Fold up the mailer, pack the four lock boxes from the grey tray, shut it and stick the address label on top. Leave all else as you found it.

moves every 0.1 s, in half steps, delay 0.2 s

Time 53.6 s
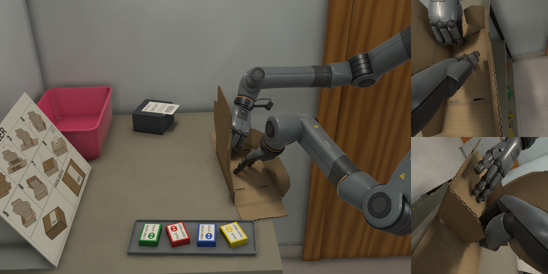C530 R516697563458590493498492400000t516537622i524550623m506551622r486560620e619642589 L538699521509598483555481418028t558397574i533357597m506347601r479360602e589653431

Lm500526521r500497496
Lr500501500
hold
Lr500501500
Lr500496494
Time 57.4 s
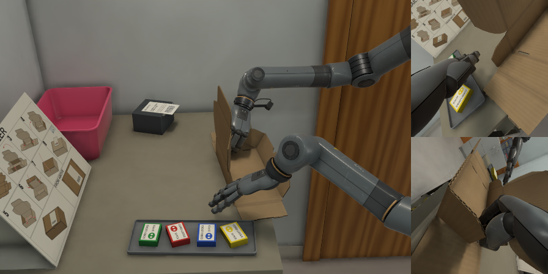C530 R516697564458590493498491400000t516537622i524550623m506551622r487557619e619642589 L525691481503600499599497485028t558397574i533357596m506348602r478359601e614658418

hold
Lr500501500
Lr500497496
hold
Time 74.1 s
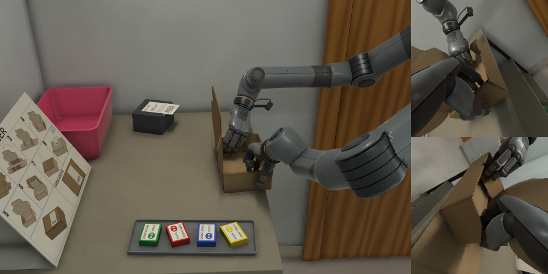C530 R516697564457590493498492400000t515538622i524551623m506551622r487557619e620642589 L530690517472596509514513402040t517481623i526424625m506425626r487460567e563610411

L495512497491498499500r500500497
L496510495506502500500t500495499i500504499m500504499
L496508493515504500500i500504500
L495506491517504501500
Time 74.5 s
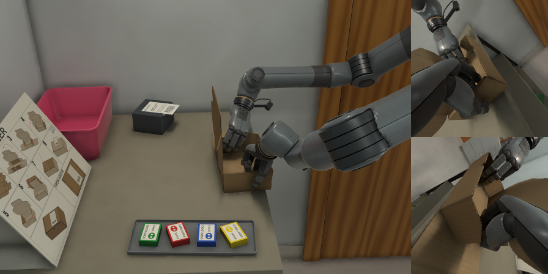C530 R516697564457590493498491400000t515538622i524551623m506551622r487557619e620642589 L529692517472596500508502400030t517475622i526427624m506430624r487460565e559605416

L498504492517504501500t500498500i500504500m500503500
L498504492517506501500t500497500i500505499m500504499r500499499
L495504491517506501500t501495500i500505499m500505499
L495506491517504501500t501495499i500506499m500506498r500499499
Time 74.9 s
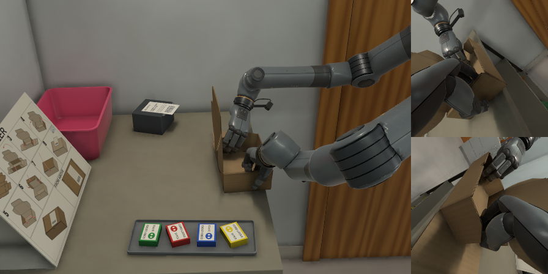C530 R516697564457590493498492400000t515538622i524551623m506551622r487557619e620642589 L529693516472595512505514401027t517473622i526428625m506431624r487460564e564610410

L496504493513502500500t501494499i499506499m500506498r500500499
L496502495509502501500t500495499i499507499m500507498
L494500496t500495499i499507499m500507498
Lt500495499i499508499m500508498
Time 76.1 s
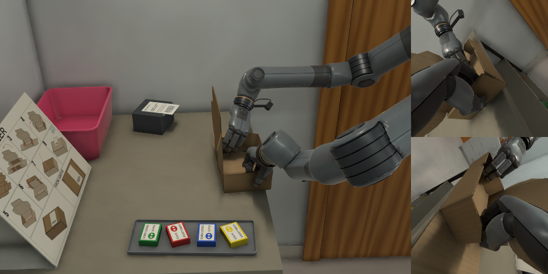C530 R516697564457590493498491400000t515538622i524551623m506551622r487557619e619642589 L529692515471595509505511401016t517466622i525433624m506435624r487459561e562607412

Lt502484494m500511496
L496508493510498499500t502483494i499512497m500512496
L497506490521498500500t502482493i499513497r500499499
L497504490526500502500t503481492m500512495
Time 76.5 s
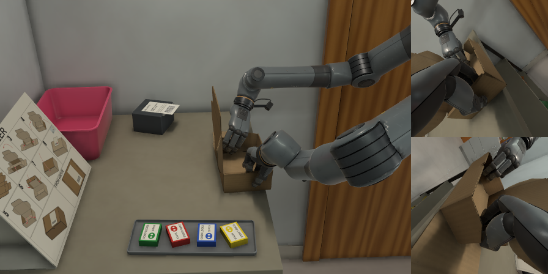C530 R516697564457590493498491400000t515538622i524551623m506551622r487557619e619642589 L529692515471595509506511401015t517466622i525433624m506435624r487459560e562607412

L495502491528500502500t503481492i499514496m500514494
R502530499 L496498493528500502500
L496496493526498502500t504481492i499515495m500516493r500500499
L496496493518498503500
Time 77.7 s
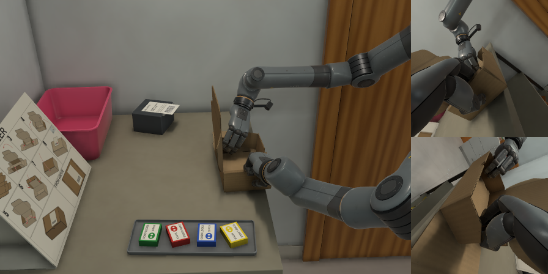C530 R516697564457590493498491400000t515538622i524551623m506551622r487557619e620642589 L529692514469588536506539408004t517461620i525440623m506439624r487458559e580626402

L495502504489500499500
L496502508479500499500t506471484i499515494m500520490
L494502508474500498500t506469483
L495504510473500496500
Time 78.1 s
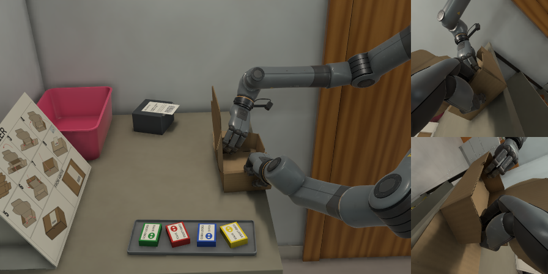C530 R516697564457590493498492400000t515538622i524551623m506551622r487557619e619642589 L529692514469590531505534406003t517461621i525441624m506440624r486457557e575621403

L495506510472500497500e438428543
R502530499 L495508510473498496500
L494508508482498497500
hold
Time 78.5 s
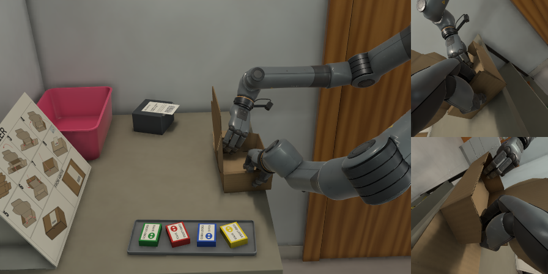C530 R516697564457590493498492400000t515538622i524551623m506551622r487557619e619642589 L529693514471595513506515401003t518461621i525442623m506442623r486457557e563607411

Lt506467481r500500499
hold
L495510504t505470484i499512495m500515492
L495514504t504477489i499508497m500512494
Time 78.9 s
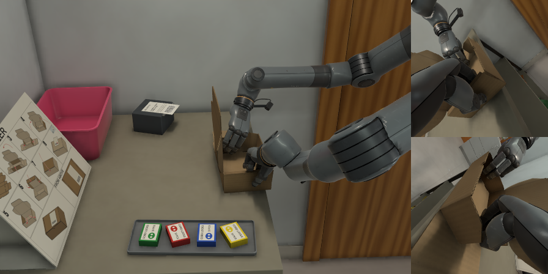C530 R516697564457590493498492400000t515538622i524551623m506551622r487557619e619642589 L529693515471595508506510401003t518462621i525442623m506442623r486457556e561605413

L495520504t503483493i500505499m500509496
L495526504t503486495i500503500m500507498
R502532499 L494530502t502489496i500501500m500505498
L495534504t501491497i500504498
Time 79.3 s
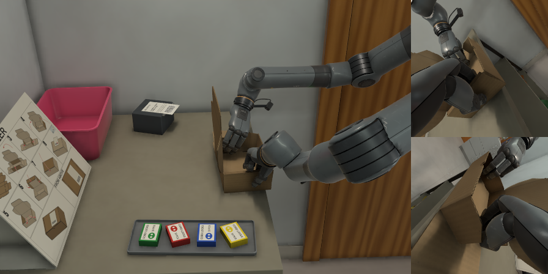C530 R516697564457590494498492400000t515538622i524551623m506551622r487557619e619642589 L529693515471595508506510401004t517462621i525442624m506442623r486457556e561606413

L495534504t501492498i500503499
L496536501t501492498m500504499
L496536499t501492498i500501500m500503500
R503534501 L496538499t501492498m500502500
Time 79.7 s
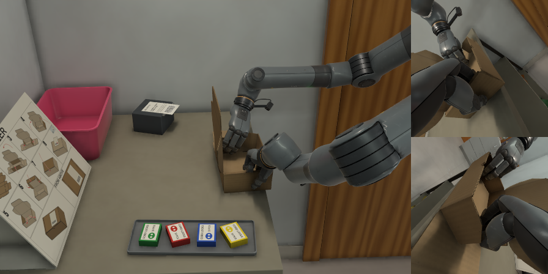C530 R516697564456590494498492400000t515538622i524551623m506551622r487557619e619642589 L529694515469595508506510401005t517465622i524443623m506443623r486457555e562608413

R500534500 L497540497t501492498
L497540497t501492498
hold
hold
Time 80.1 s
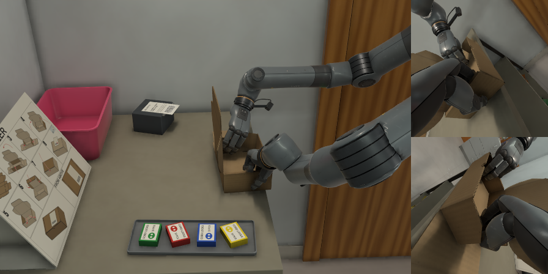C530 R516697564456590493498492400000t515538622i524551623m506551622r487557619e619642589 L529694515469595508506511401006t517466623i524443623m506444623r486457554e562609413

R503518501 L499520496t502483494i500505498m500506497r500500503
R506502498 L501502489t504470486i499511495m500512493
R515500476501502496500 L505498469500504494500t505465482i499515493m500516491
R526500450500506500500t507533482i498479489r500499500 L509498444501506496500t505465481i499517492m500518490
R530500436500508500500 L514500432501508497500r500500501
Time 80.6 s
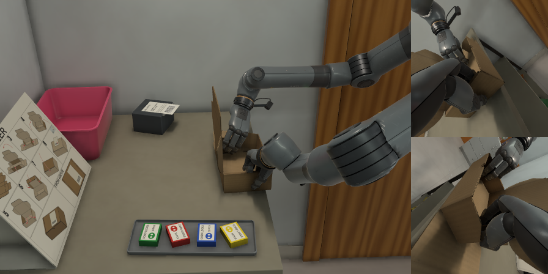C530 R516697563458591494498492400000t515539621i524552624m506552623r487557619e620642590 L529694514471595508505510401004t517463622i524443623m506443624r486457556e562607412

R529502434502508499500 L511502431499508498500i499518493m500519490
R526504437500508500500 L509502436499508498500
R525504440500508500500 L509502438499508498500
R527504439500510500500 L511502437499510498500
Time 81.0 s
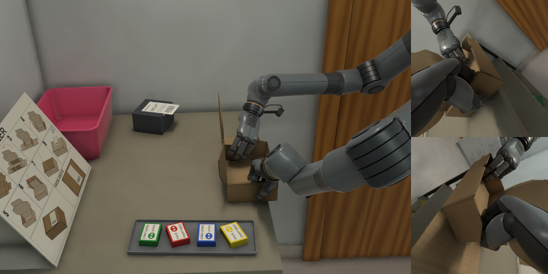C530 R522696550458591497492492401000t515539621i524552624m506552623r487556619e627648588 L531694500472595509499510400003t517463622i524443623m506443624r486457556e567601403

R525502441500508500500 L510502440499508498500
R516502463 L507502462500504500500
L502502487
hold
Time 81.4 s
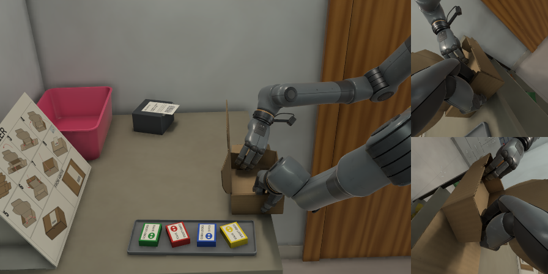C530 R527696538457590499486492401000t515539621i524552624m506552623r487556619e633652585 L534694487473596511493510401003t517463622i524443624m506443624r486457556e572595396

R501502504499502498500 L499502503499500498500
R501502502
R500502500500500500500t506531485i498480490
Rt505524489i499484492m500493497r500500501
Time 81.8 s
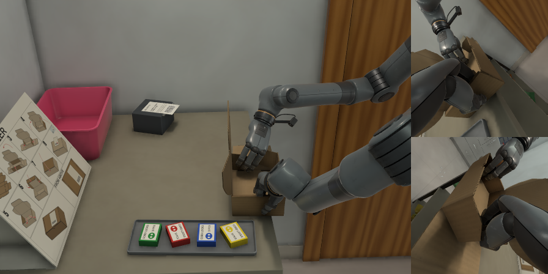C530 R527696538458591499485492402000t515539621i524552624m506553623r487556619e633653584 L534694487473596511493510401003t517463622i524444624m506443624r486457556e573595396

R500502500t505523490i499485493m500494497r500501501
Rr500500501
Rr500499500
Rt506527487i499483491m500492496 L502500499
Rt507532484i498480490m500491496r500497499 L504500499
Rt507534481i498479488m500490495
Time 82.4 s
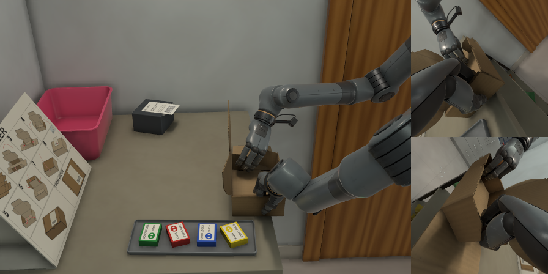C530 R527696538458591499485492402000t515538622i524551624m506553623r487556620e634653584 L534694487473596511493510401003t517463622i524444624m506443624r486457556e573595396

hold
Rt507535481i498477488m500488495
Lt506466482i499518491m500519489
Lt504476490i499512495m500513493
Lt501494498i500503499m500503499
Lt500501500i500499500m500499500
Lt500501500i500498500m500498500
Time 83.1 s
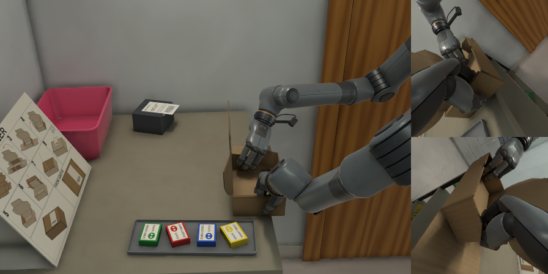C530 R527696538458591499485492401000t515538622i524551624m506552623r487555619e634653584 L534694487473596511493510401003t517463622i524443624m506443624r486457556e573595395

Lt500501500i500498500m500498500
Lt500502500i500498500m500498500
Lt500507500i501493500m500493500r500501502
Lt500512500i501489500m500489500r500502506
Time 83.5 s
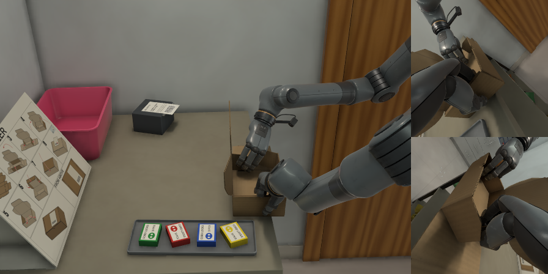C530 R527696538458591499485492401000t515538622i524551624m506552623r487555619e634653584 L534694487473596511493510401008t517466623i525441624m506441624r486457557e573595395

Lt500510500i501491500r500503507
Rt508535481i498478488m500489494 Lt500506500r500503505
Rt507529486i499482491m500491495r500499500 Lt500502501r500502505
Rt506525489i499484492m500492496r500500501 Lr500500505
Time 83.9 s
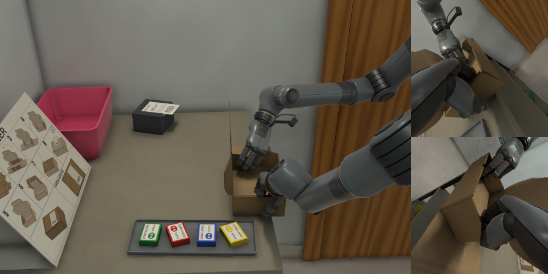C530 R527696538458591499485492401000t515538622i524551624m506552623r487555619e634653584 L534694486473596511493510401027t517475623i526431624m506431624r487459561e573595395

Lr500500505
Rr500499500 Lr500499505
Rr500497499 Lr500498505
hold
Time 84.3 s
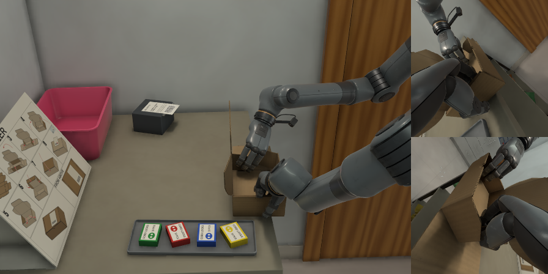C530 R527696538457591499485492401000t515538622i524551624m506552623r487555620e634653584 L534693486473596511493510401031t517477624i526430624m506429624r487461566e573594395

L503492501
L509456501
Rt506529486i499483491m500491495 L512426505500498500500t500498500i500501500m500502500r500500499
Rt507533484i498481490m500490495 L510430511498490501500t501495499r500500497
Rt508536481i498479489m500488494r500497499 L504454520496482499500t500499500i500499500m500501500r500501497
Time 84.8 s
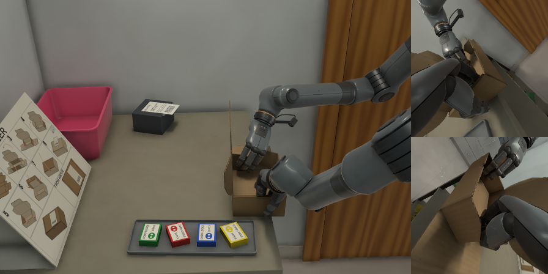C530 R527697538458591499485492401000t515538622i524551624m506552623r487554620e634653584 L535689486473596511493510401031t517477624i526430624m506429624r487459570e574591395

Rt508536480i498478488 L493482530496474499500t500497499i500500501m500501499
Rt507533483i498480489m500489494 L484498537496468499500t500492499i500503500m500504499r500500497
Rt506529486i499482491m500490495r500498499 L483504539496466499500t500501500i500502500m500501500r500500499
Rt504520492i499488495m500494497r500499500 L485502538496466501500i500501500m500499501
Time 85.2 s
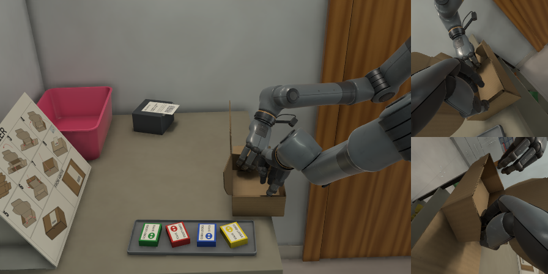C530 R528696538458591499485492401000t515538622i524551624m506552623r487554620e634653584 L536678490472596506506508400027t517475623i526430624m506431624r487460567e574585395

Rt501505498i500497499m500498499r500499500 L484504537494466502500t500505501m500498501r500500501e469530533
Rt500499500i500501500m500501500r500501500 L485512532494468502500t500498500i500503500m500503500r500500501e469528535
Rt500499500i500501500m500501500r500502500 L483532526496478501500t500495499i500503499m500503499e474538536
Rt500499500i500502500m500502500r500503500 L483554518498488501500t500499500i500501500m500501500e481546531
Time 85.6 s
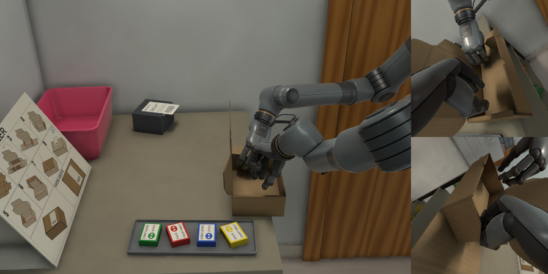C530 R527696538458591499485492401000t515538622i524551624m506552623r487554621e634653584 L532679498472596495531504405026t517474623i525432625m506432625r487460566e568592400

R499502498t500499500i500503500m500503500r500503500 L482570510t500498500i500501500m500501500e489552525
R502494499t500497500i500504500m500504500r500504500 L484574503t501488497i500506499m500506498r500500498e497552518
R504468507502498499500t501490500i501516500m500510501r499509500 L492560501t500499500i500502500m500502500r500501500e502542512
R507442510504496501500t502486500i502518500m500515501r499510500 L497540499t501494498i500503499m500503499r500500499e502530508
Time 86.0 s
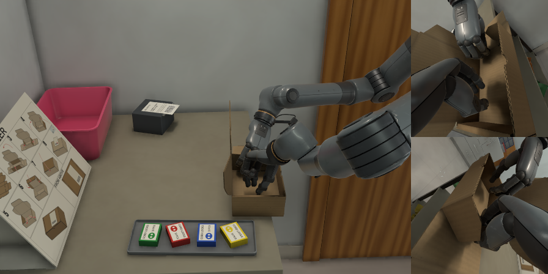C530 R527696538458591499485492401003t514535623i524553624m506555623r487557620e634653584 L528692502473596489542502409021t517471623i525434624m506434624r487460567e564604408

R510432511504496501500t502483501i502520500m500516501r499514500 L503524497t499506502i500496502m500497502e503516501
R509438516504498499500t501498500i500501500m500503500r500503500 Lt500505501i501493502m500498501r500500501e502508499
R508452525499504498500t501498500i500501500m500503500r500505500 Lt500502501i500495502m500500501r500500501
R511468534494512496500t500495500i500504500m500506500r499507500 Lt500496499i500498501m500503499r500500498
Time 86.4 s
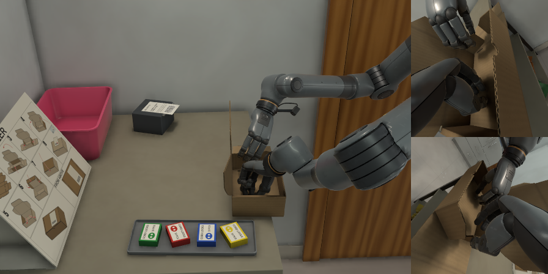C530 R529686540457590500487494401031t516522623i526571624m506569624r486567620e634651588 L527697503471595491541504409011t517467622i525440622m506437624r487460566e564607409

R517486545487520494500t500487500i501513500m500514500r499514501
R520500555484526495500t500483500i502517500m500517500r499515501 Lt500497500r500500497
R521506558482530495500t500482500i502518500m500518500r498517500 L504522492t500500501i500497502r500500497
R521508558481530493500t500482500i502516500m500517500r498517500 Lt500507502i501493503m500497501r500500503
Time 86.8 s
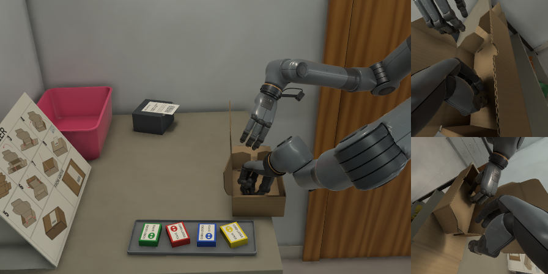C530 R532678547460591500479491403044t517516623i526576625m506576625r485577621e638650591 L527697503471595491541504409009t517465622i525441622m506438624r487460565e564607409

R520508556483528493500t500489500i501511500m500512500 Lt500509502i501492503
R514506542488520495500 Lt500510502i501491503
R506504517495510497500 Lt500510502i501490503
R499502503 Lt500510502i501489504
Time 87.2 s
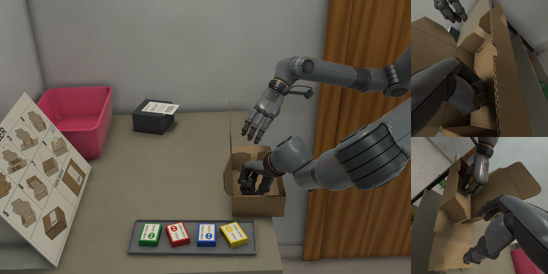C530 R538680561463593496455478413087t516494623i528598625m506598625r483598622e651653593 L527697503471595491541504409010t517466622i525441623m506436624r487460566e564607409

Lt501510502i501487504
L497502499500500500500t501510502i501486504
R498504501 Lt501508501i501486503
Lt501503500i501488502
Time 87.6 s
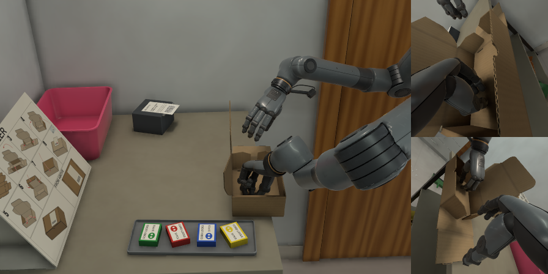C530 R539680561464593496453478415088t516494623i528599625m506599625r483599621e651653593 L527696503471595491541504409017t516471624i525440624m506436625r487460567e564606409

L498506501t500496499
Lt500495499
R498500501 L500508500
R496500506497502499500 L503514497t500497500i500495501
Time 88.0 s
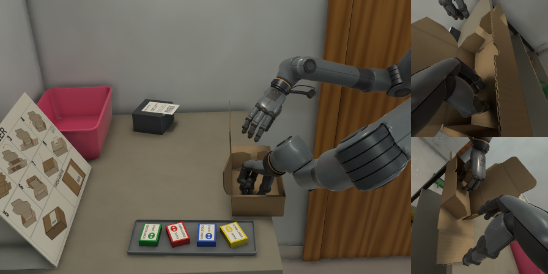C530 R539680561464593496453478414088t516494623i528599625m506599625r483599621e652653593 L527696503471595491541504409025t517476624i525434625m506436625r487460567e564606408

R495500512496506499500 L508522491i500497501
R505502528491514497500 L508524491i500499501
R517506547484524495500 Li500501500
R523510558481528493500 Li500502500
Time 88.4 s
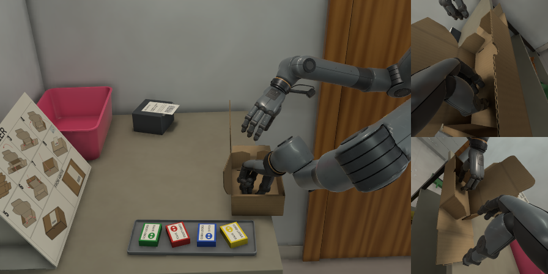C530 R539680563464593495450476417088t516494623i528599625m506599625r483599621e653653592 L527696503470595492541506409022t517471624i526429626m506436625r487460567e565607408

R523510558482530495500t500498500i500502500m500502500r500502500 Li500503499
R524512549484530495500t500493499i501506499m500508500r499508500 L506524494i500504499
R527518538486530496500t501488496i501512496m500513497r499513497 Li500505499
R527522525489532499500t501486494i501514494m500515495r499514495 Li499506499
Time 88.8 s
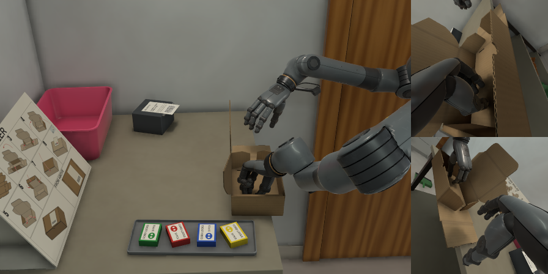C530 R544681575466593489433468433090t516493623i528600625m506600625r483600622e663654591 L527696503469595493541506409021t517471624i526430626m506436625r487460567e565608408

R530528514492534501500m500510495r499510495 Li499507499
R532530507492534502500 Li499508499
R532532502493534504500e554518428 Li499509499
R534534500493534504500e550516421 Li499510498
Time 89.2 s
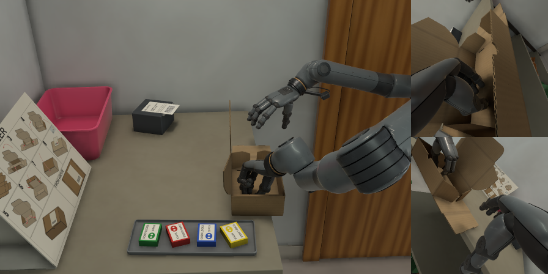C530 R551686580464593490419463454096t517479618i530614619m506615620r481615617e675657582 L527696503469595492542506409022t517471624i526430625m506436625r487460567e565608408

R534534500493534504500e545512418 Lt500499499i499511498
R534534500494534502500 Li499511498
R534532500494534502500e537500421 Li499511498
R534532500495534504500e536494430 Li499512497
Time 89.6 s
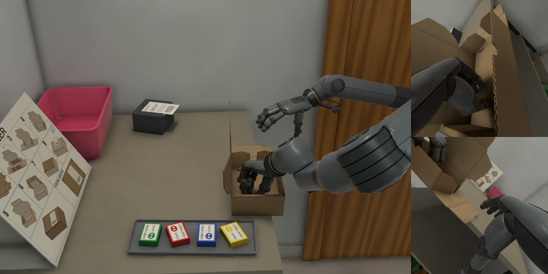C530 R558692580459591494412459476096t517478617i530615619m506616619r481616616e683660569 L527696503469595493542506409021t517471624i525432625m506436625r487460567e565608408

R534532500495532504500e530492431 Lt500500501
R521522500496520501500 Li499512497
R506508498
Lt501502500
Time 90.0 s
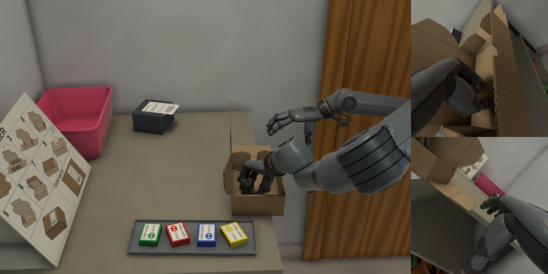C530 R566700581456590501410456503096t517478617i530615619m506616619r481616616e691659550 L527696504470595493541507409017t516470623i525436624m506436625r487460567e565608408

hold
Li500505499
hold
Lt502502501i500503499
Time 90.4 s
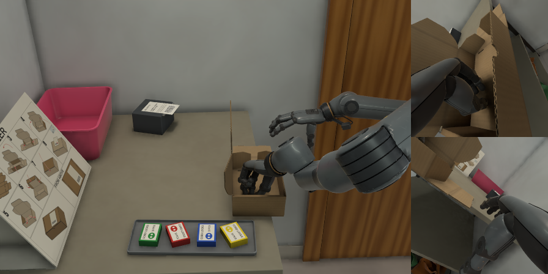C530 R566700581456590502410456503096t517478617i530615619m506616619r481616616e691659550 L527696504470595492541506409016t516470623i525439624m506436625r487460567e565608408

R497496499
Li500502499
Li500502500
R499502498 Li500502500
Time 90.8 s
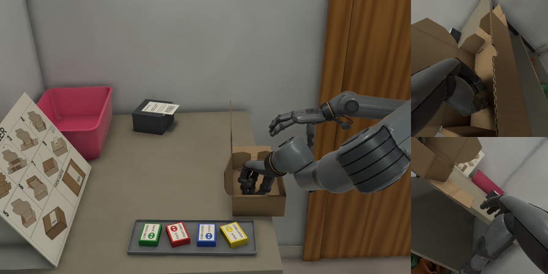C530 R566699581456590502410456503096t517478617i530615619m506616619r481616616e691659550 L527696503470595492541506409016t516470623i525438624m506436625r487460567e565608408

Lt502504501i500502500
Li500501500
L503526489
L503530489i500500501
Lt502505501i500499501
R496502499 L503532489
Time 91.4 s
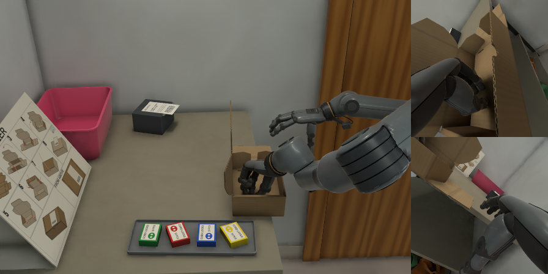C530 R566699580456590502410456503096t517478617i530615619m506616619r481616616e691659550 L527696503470595492541506409016t516470623i525438624m506436625r487460567e565608408

Li500498501
Li500497501
Li500496501
Li500495501
R498504492500500500500t500498499i500502499m500502499r500502499 Lt502505502
R505516463499502504500e522490491 Li500495502
R512530433501502508500t500496499i500503498m500503498r500503497e534482481 Lt503506502i500495502
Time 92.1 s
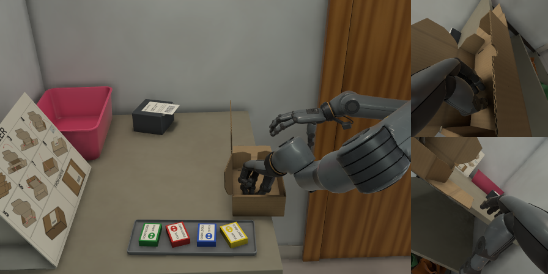C530 R566699580456590502410456503096t517478617i530615619m506616619r481616616e691659550 L527696503470595492541506409016t516470623i525438624m506436625r487460567e565608408

R513542424500500513500t500497499i500502498 L503534489i500494502
R506552435501500516500t500497499i500502498m500502498r500502498
R493572465500500521500t500496497i500504496m500504497r500504497 Lt503508501i501493502
R482582491500500525500m500504497r500504497
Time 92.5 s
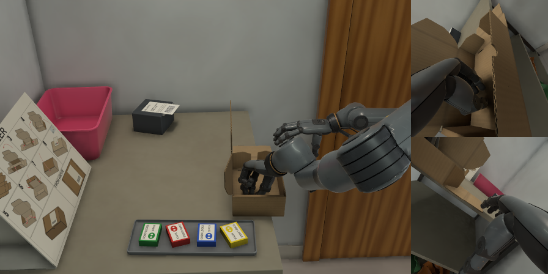C530 R569704569451587502413451504096t517475616i530617617m506619618r481618614e696656545 L527696503470595492541506409016t517469624i525438624m506436625r487460567e565608408

R468566506500500521500t500496495i501505496m500505496r499505496 Li501493502
R456540508500500515500t500497496 Lt503509502i501492502
R445518505501500508500t500496496i501505497m500504497r500504497 L503532489i501491502
R446500503501500504500m500503498 Li501490502
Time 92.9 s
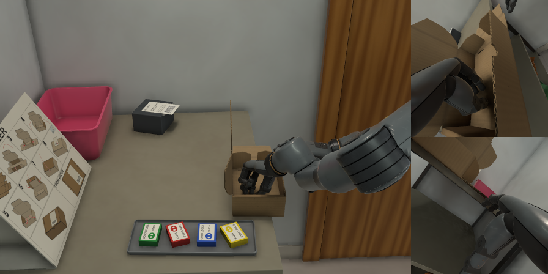C530 R564720564436577503423436504096t517470612i531622612m506624614r480623610e689659552 L527696504469595492541506409016t516470623i525438624m506436625r487460567e565608408

R465470501t500498498 Li501490502
R489444499500500494500t500501500i500499501m500500501r500499501 Li501490502
R499432492500500485500m500499501 Lt503510502
R500428485500500479500t500503504i500496503m500496503r500497502 Li501489503
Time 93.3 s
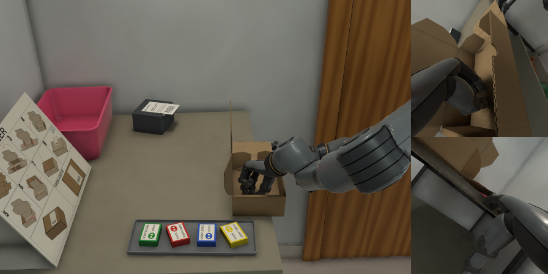C530 R556716565434575503425434504096t517467609i531626610m506626612r480626608e686661550 L527696503470595492541505409016t517469623i525438624m506436625r487460567e565608408

R499426484499498477500t500503503m500498500r500497503 Lt503511502
R499428477498494473500t500508505i500496502m500496502r501495504e497496463 Li501488503
R496432476499492471500t499518509i500490504m500493502e493504498
R494434475502490472500t499519509i500489504m500493503r501494504e490510533 Lt503511502
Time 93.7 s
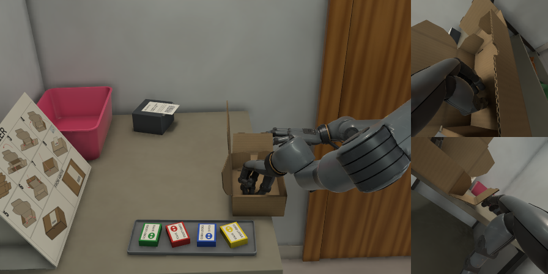C530 R557703563444583502417444504096t517470612i531620614m506624614r480624610e687659541 L527696503470595492541505409016t517469623i525438624m506436625r487460567e565608408

R492438475502486474500t499528510i499485505m500491503e484514566 Li501487503
R489440472501482479500t500523507i500489503e473514591 Lt503512502i501486503
R485448473502476480500t500520505i500491503m500495502r500498502e462510603
R482458476503472484500t502525500i499486506m500485508r500496503e452506593
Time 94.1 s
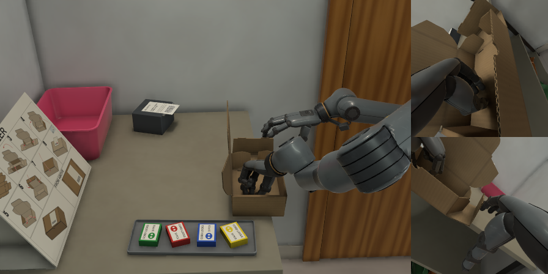C530 R558687557464593498407464495096t516495623i529605620m506615617r481617615e683662552 L527696503470595492541506409016t517470624i525438624m506436625r487460567e565608408

R479468481505468490500t501479494i501509501m500497506r501493504e452502574 L501534491i501486502
R477478486505468496500t501477495i501507501m500496505r501491505e457498562 Li501485502
R476486491504468499500t500473495i501510498m500503501r501494503e463492556 Lt503512501
R477490493504468501500t500493499i500498501m500496501r501493502e467490553 L501532491
